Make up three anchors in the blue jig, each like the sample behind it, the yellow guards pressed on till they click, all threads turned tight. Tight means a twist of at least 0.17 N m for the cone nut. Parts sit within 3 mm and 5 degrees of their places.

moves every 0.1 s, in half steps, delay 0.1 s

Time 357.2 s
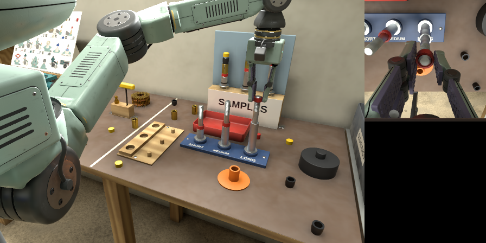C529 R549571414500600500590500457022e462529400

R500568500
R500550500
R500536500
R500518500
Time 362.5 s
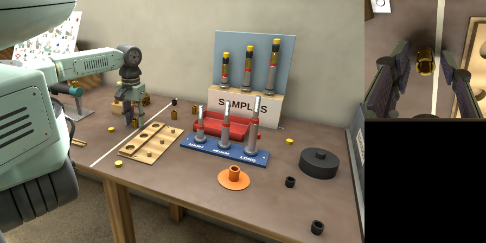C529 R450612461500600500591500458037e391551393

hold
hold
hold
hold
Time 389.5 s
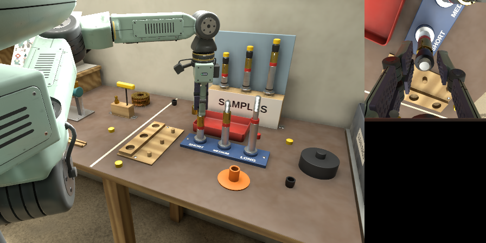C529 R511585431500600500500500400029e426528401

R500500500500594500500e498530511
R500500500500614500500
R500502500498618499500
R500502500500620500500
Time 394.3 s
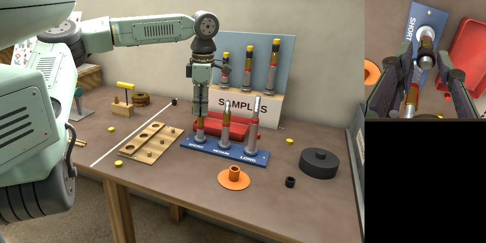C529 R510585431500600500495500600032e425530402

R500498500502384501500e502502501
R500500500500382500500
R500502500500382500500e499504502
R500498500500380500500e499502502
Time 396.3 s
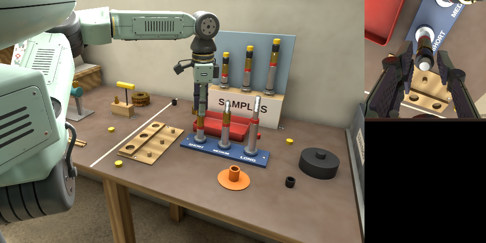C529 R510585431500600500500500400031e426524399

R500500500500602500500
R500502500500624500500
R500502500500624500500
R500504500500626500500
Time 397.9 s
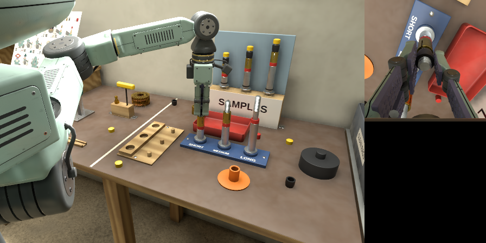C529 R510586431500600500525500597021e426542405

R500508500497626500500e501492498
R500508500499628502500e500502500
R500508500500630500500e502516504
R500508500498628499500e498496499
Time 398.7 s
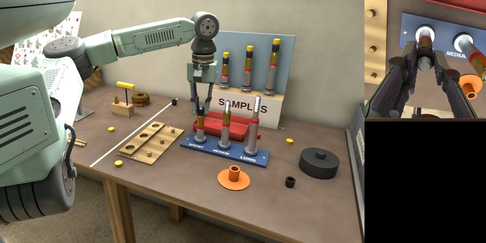C529 R510586431500600500589500455021e426542406

R500506500498618499500
R500506500498578499500
R501506498500532500500
hold
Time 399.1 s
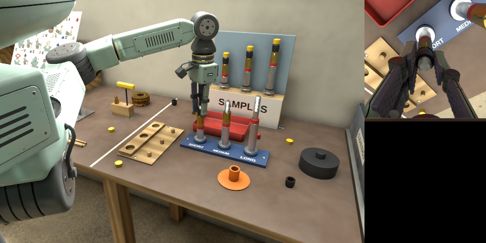C529 R510586431500600500542500409021e426545406

hold
R500504500498492499510
R500502500498476499500
R500500500500438500500
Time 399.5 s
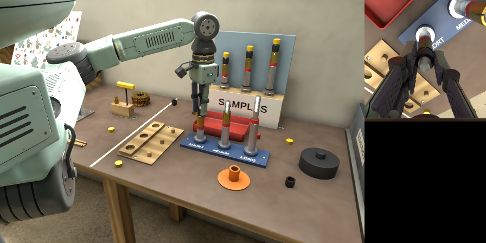C529 R510586431500600500544500410025e426545406

R500496500500404500500
R500498500500386500500
R500500500500382500500
R500500500500380500500
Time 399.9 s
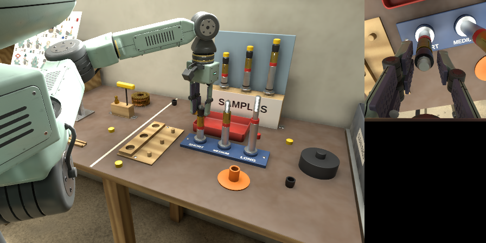C529 R511586431500600500590500456032e426541405

R500500500500384500500
R500500500500382500500
R500500500502382501500
R500500500500384500500
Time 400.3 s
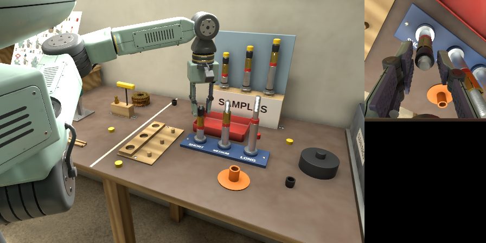C529 R511586431500600500593500538032e425537404

R500500500500384500500
R499500502500384500500
R500500500502380501500
R500500500502382501500
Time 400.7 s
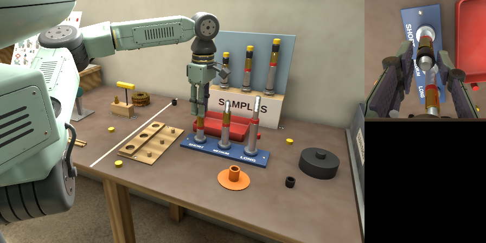C529 R510586431500600500545500589032e425533403

R501500498500384500500e500492497
R500500500501380498500e498498499
R500500500500380500500e498498499
R500500500500380500500e499506502
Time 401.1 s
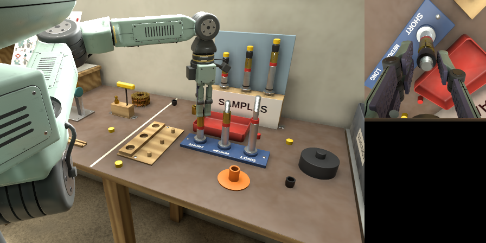C529 R510586431500600500455500589032e425530402

R500498500500382500500
R500500500502382501500e500502500
R500500500502382501500e502502501
R501500498500382500500
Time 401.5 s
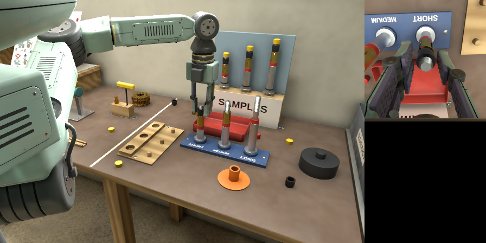C529 R510586431500600500404500527032e425531402

R500500500500382500500e498496499
R500500500500384500500e500502500
R500500500500380500500
R500500500500382500500e499504502
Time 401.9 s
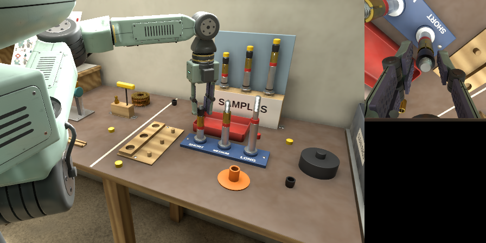C529 R511586431500600500415500448032e425530401

R500498500502380501500e500504503
R500502500500382500500
R500502500500392500500
R500500500500430500500
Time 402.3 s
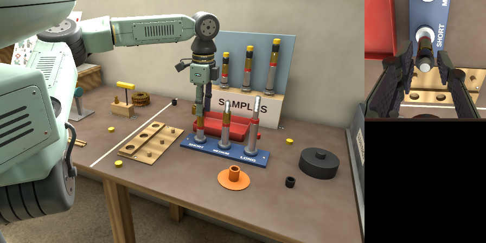C529 R511586431500600500482500402032e425528401

R500500500500470500500
hold
hold
R500500500500510500468
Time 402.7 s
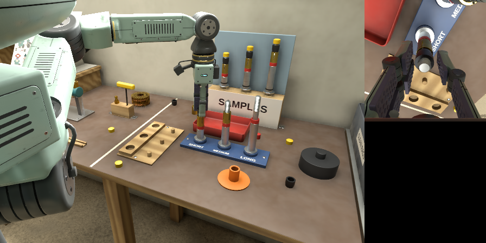C529 R511586431500600500504500400032e425527401

R500500500500524500500
R500500500500560500500
R500500500500594500500
R500500500500614500500
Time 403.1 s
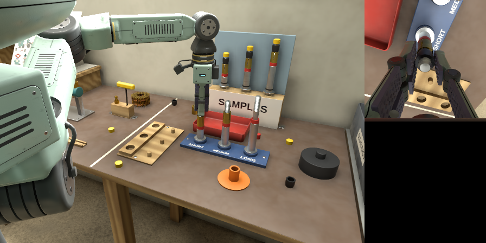C529 R511586431500600500476500403022e425529401

R500502500500620500500
R500502500500618500500e501534511
R500502500500618500500
R500504500498618499500
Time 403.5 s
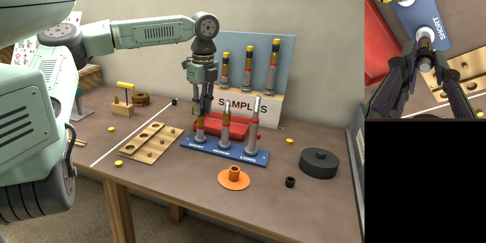C529 R510586431500600500418500443022e425534403

R500504500498616499500
R502504501498620499500
R502506501500618500500
R503506500498618499500
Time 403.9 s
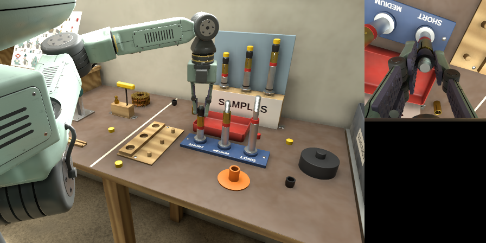C529 R510586431500600500406500533022e426540405

R501506498498618499500
R501508498498620499500e497502500
R501508498498618499500e498494499
R500508500498618499500e499506502
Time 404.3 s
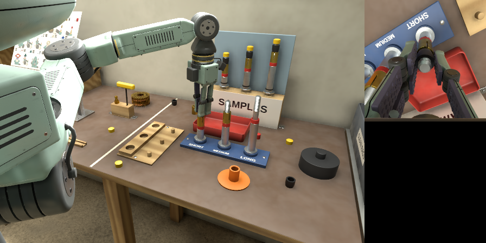C529 R510586431500600500461500592021e425541405

R500508500498620499500
R501508498497620500500e500500500
R501508498499618502500e501492498
R501508498500618500500e502502501
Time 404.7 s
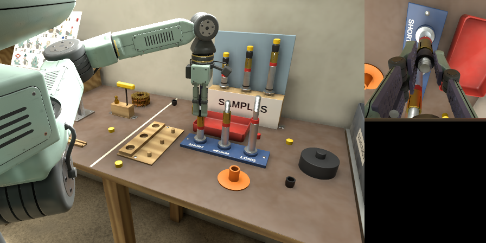C529 R510586431500600500533500594021e426542405

R500508500498618499500
R500508500497620500500e502504501
R501506498497618500500e501492498
R501506498500618500500
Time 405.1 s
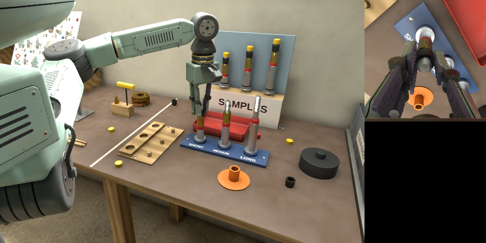C529 R510586431500600500596500529021e426541405

R500506500498618499500
R500506500497618500500e500512503
R501506498497616500500e501492498
R501506498498618499500
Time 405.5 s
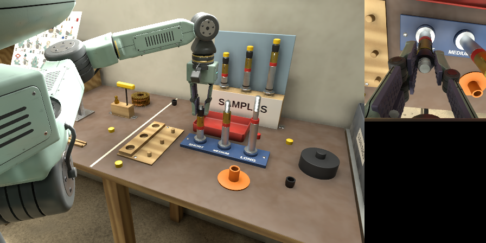C529 R510586431500600500586500449021e426542405

R500506500498610499500
R500506500498574499500
hold
hold
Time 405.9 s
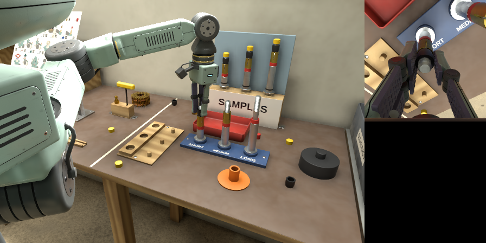C529 R510586431500600500540500408021e426543406

R500506500498500499500
hold
hold
R501502498500490500510
R501500498500476500500
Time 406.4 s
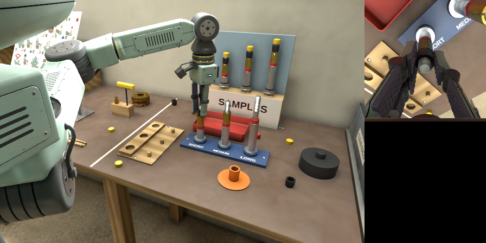C529 R511586431500600500541500409022e426543406

R500500500500444500500
R497498500500412500500
R498498499500394500500
R500500500500392500500
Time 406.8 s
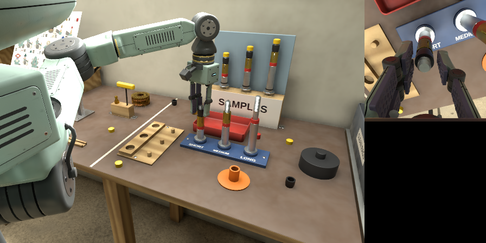C529 R510586431499600500581500441032e426541405

R500500500501390498500e498474493
R499500502501394498500
R500500500500392500500
R500500500500392500500
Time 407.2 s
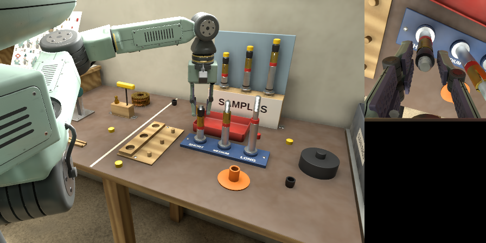C529 R510586431500600500599500514032e425536404

R501500498500392500500
R500500500500394500500
R500500500500392500500
R500500500500390500500e501486496
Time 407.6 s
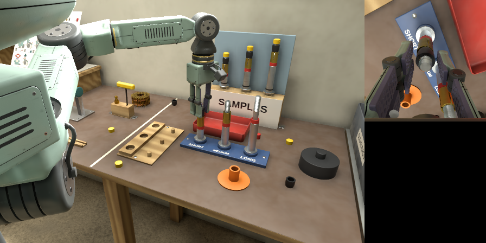C529 R510586431500600500562500578032e425531402

R500500500500392500500e500498500
R500500500500392500500
R500500500502392501500e500500500
R500500500502394501500e499506502
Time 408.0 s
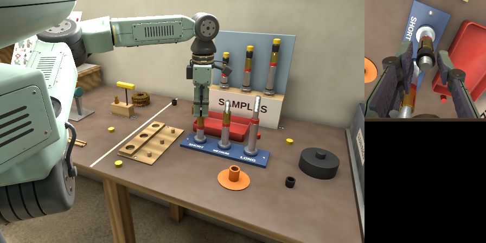C529 R510586431500600500491500600032e425530402

R500500500500392500500
R500500500500392500500e500500500
R500498500500392500500e499504502
R500500500500400500500
